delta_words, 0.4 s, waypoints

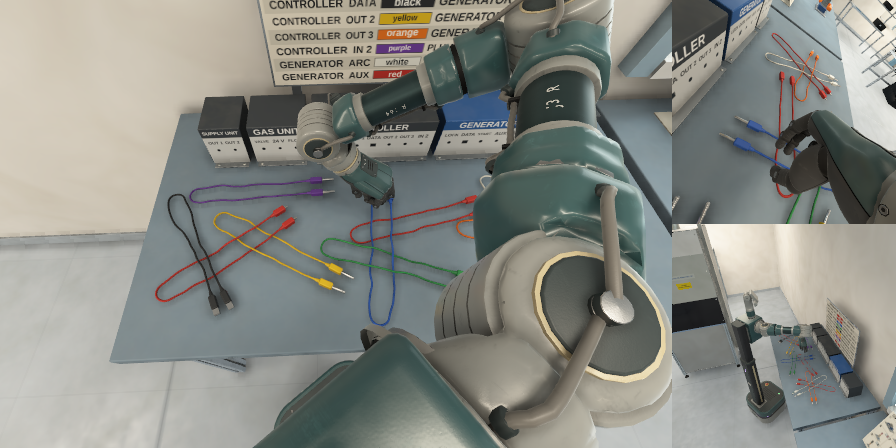R 69 560 392, -4 100 7, 99 5 -10, 23, tips 15 28 124, 24 66 125, 6 66 125, -10 40 66, -21 39 59. Base. Head -37 60. Camera 1440, 0 87 49, 100 0 0

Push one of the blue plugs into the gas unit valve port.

R right 24 up 7 away 16 tipaway 3 ccw 2 tipright 5 close 1t500500500i500499500m500499500r500500500l500500501 E500500
